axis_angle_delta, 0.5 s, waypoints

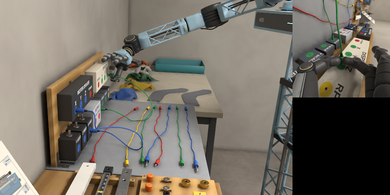R 775 -322 176, 46 77 -45, 12 45 89, 3, tips 0 -14 158, 30 94 176, 0 13 161, -30 94 176. Base. Camera 879 1144 529, -18 -94 -30, -98 18 4

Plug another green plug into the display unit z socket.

position: 0.7 -0.4 0.0; rotation: -0.21 -0.11 -0.97 0.4; gripper: 0.0; thumb: 0.0 2.4 -1.8; index: 0.0 -0.1 0.0; middle: 0.0 -3.8 -3.1; ring: 0.0 0.0 0.1
base: 0.0 0.0 0.0
